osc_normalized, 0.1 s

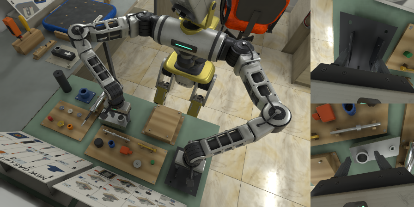R 409 -172 836, 0 0 -100, 14 -99 0, 70. L 486 208 805, 0 0 -100, 8 -100 0, 69. Base. Camera 766 188 1665, -51 -25 -83, -45 89 1

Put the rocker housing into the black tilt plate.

[-0.001, -0.001, -0.025, 0.000, 0.000, 0.000, -0.27, -0.100, -0.074, 0.075, 0.000, 0.000, 0.000, -0.07, 0.000, 0.000, 0.000]
